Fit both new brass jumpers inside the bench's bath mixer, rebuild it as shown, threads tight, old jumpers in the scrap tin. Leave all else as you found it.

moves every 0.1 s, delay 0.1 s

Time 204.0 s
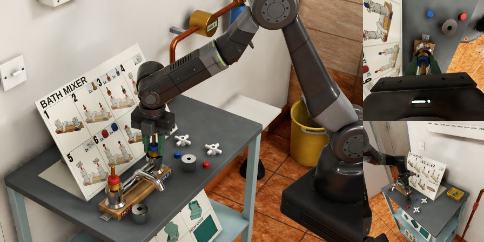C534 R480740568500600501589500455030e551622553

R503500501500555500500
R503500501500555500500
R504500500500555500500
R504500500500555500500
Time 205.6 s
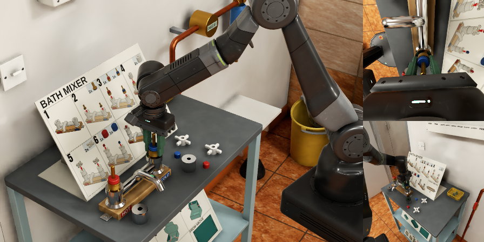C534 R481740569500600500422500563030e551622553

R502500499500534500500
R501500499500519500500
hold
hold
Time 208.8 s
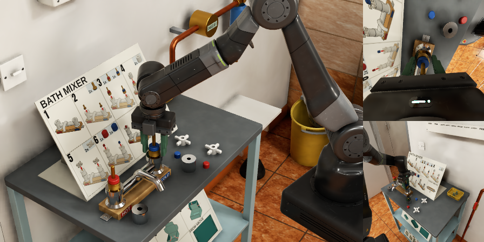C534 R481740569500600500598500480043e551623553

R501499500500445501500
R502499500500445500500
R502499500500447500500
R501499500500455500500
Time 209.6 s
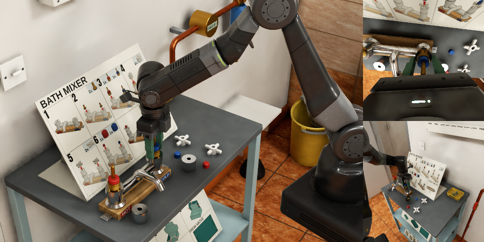C534 R481740568500600500541500591043e551622553

R502499500500500500460
R501500500500500500460
R501500500500500500460
hold
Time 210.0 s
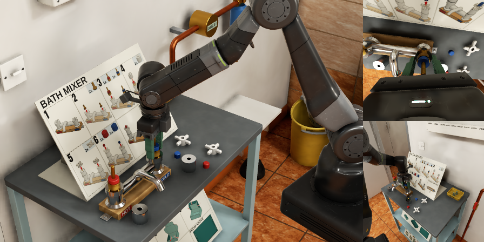C534 R481740568500600500540500592035e551622553

R501499500500501500470
hold
R501499500500500500500
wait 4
R501499500500512500500
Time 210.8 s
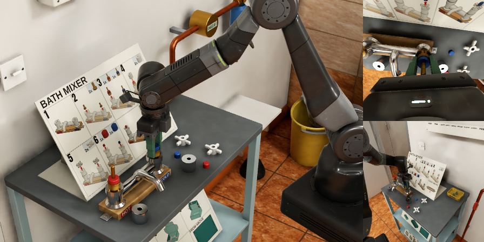C534 R481740568500600500540500592030e551622553

R501499500500525500500
R502499500500538500500
R502499500500549500500
R502499501500554500500
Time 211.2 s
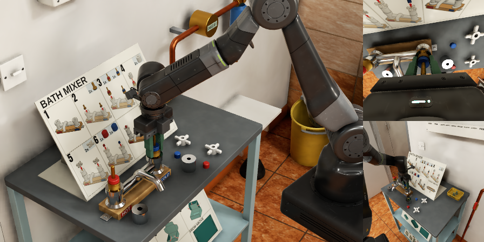C534 R481740568500600500569500572030e551622553

R502499501500555500500
R502499501500555500500
R502499501500555500500
R502499501500555500500
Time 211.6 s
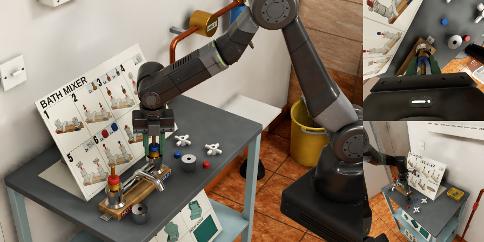C534 R481740568500600500600500498030e551623553

R503499501500555500500
R503499501500555500500
R503499501500555500500
R503499500500556500500
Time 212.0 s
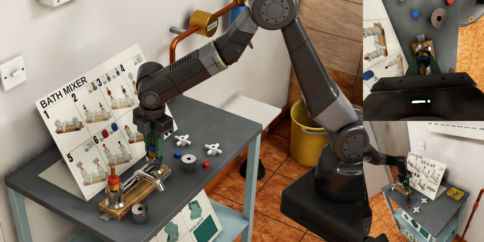C534 R480740568500600500566500425030e551623553

R503499500500556500500
R504499500500555500500
R504499500500555500500
R504499500500555500500
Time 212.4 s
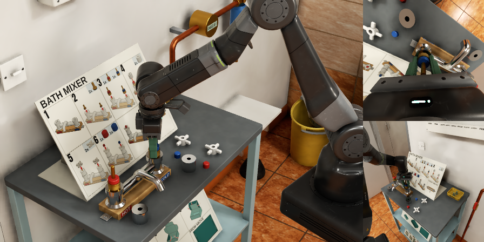C534 R480740569500600500487500401030e551623553

R504499500500555500500
R503499499500555500500
R503499499500555500500
R503499499500555500500
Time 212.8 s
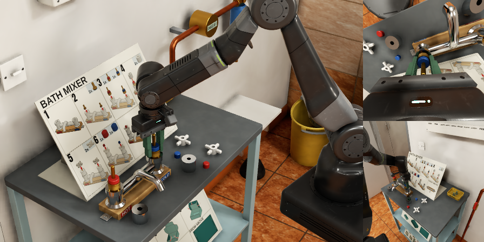C534 R480740569500600500418500443030e551623553

R503499499500553500500
R503499499500544500500
R503499499500532500500
R502499499500518500500
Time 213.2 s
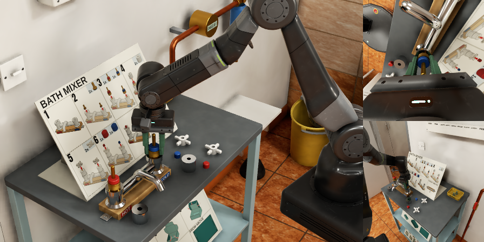C534 R481740569500600500401500515030e551623553

hold
hold
R502499499500502500520
hold
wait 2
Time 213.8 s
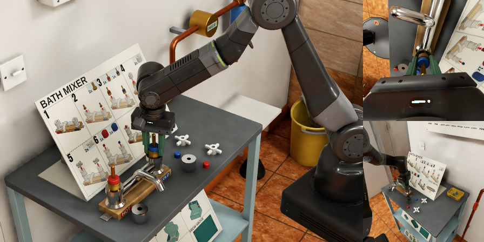C534 R481740569500600500404500528030e551623553

hold
R502499500
hold
hold
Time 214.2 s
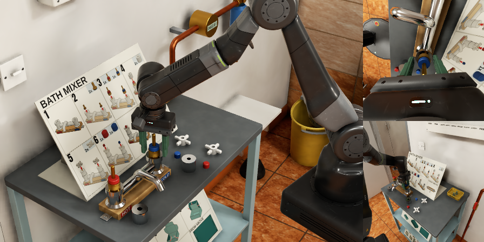C534 R481740568500600500404500530050e551623553

hold
R501492500
R501484500
R501471500
R501462500
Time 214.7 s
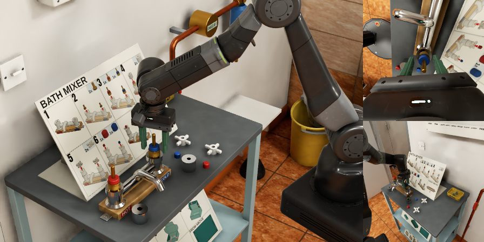C534 R481736568500600500405500530050e552621553

R501461499500499500500
R501467496500497500510
R499478489500491500500
R497488482500485500500
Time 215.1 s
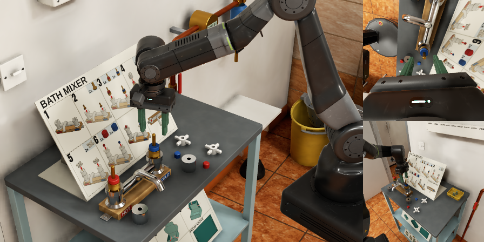C534 R481720567500600500403500526051e560617553

R497497479500483500500
R497501478499482500500
R498504478499482500500
R498505478500482500500
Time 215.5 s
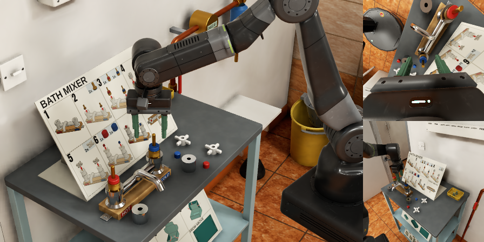C534 R479719558500600500400500500060e560617549

R497506478500482500500
R497508477500482500500
R497510477500481500500
R497511478500482500500
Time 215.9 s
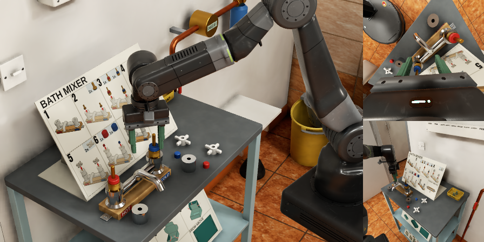C534 R477723548500600500404500472060e558619545

R497511478499482500500
R498513478499482500500
R497515478500482500500
R497516478500482501500
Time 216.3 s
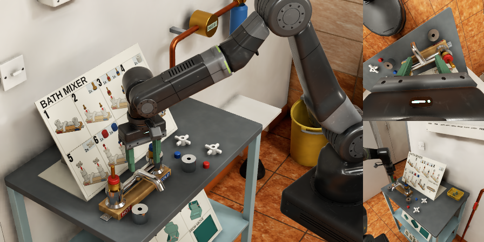C534 R475729538501600500415501447060e554621541

R497519478500482501500
R498522479500482500500
R498528480500484500500
R498531483499486500500
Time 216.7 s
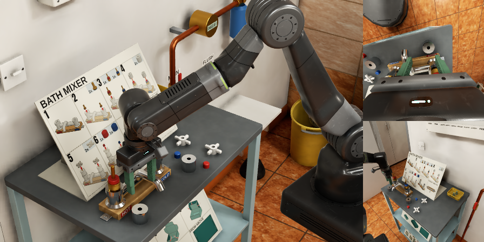C534 R474738528500600501433501426060e550625535

R499526490499491500500
R500517496
R501508499
hold
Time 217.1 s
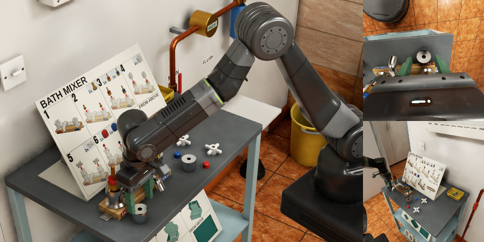C534 R473748524501600500442500419060e544630531

hold
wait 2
R501504501
R500510500
R500516500
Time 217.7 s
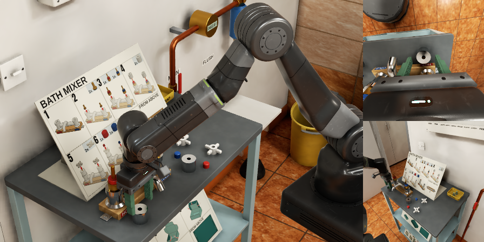C534 R473749524500600500441500419060e543631531

R501520500
R501517501
R501510500
R501504500
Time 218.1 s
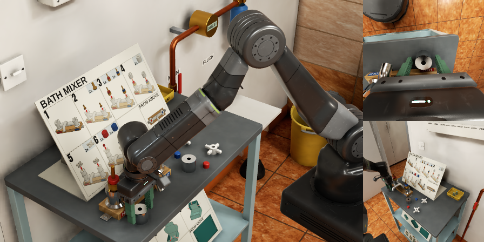C534 R473757524501600500441500419060e539634530

hold
hold
R501499501500499500460
R501499501500499500460
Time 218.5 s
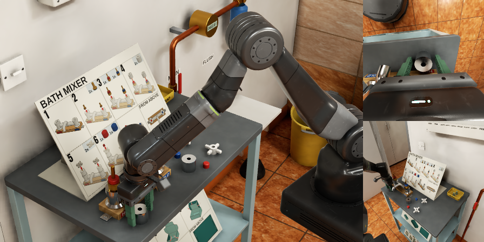C534 R473758524501600500442500419060e539635530

R501499500500500501460
hold
R501499500500500500460
R500500501500500500490
